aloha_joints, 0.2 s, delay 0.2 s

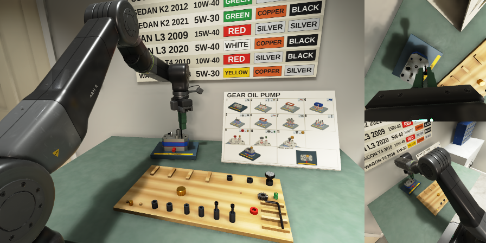R joints 2 61 44 0 75 47, 745 -87 136, -1 0 -100, -76 -66 0, 9. Torso joints 529. Base. Camera -94 -308 410, 93 25 -28, 24 -97 -5
[0.032, 1.062, 0.772, -0.001, 1.312, 0.825, 0.08, 0.529, 0.000, 0.000, 0.000]

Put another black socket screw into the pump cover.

[0.033, 1.088, 0.800, 0.003, 1.250, 0.823, 0.00, 0.529, 0.000, 0.000, 0.000]
